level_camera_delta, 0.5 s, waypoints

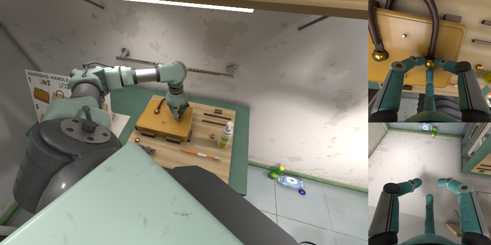R 526 271 61, 31 79 53, -76 -13 63, 38, tips 0 -27 147, 23 13 146, -23 13 146. L -34 598 504, 0 100 0, 92 0 40, 23, tips 0 21 146, 18 -9 147, -16 -9 146. Base. Head 42 53. Camera 695, 0 80 60, 100 0 0

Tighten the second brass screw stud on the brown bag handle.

R500500500500500500501t500500500i500500500m501501500 L499499501500361500504t500501500i501498500m498498500 B500500500 E499500
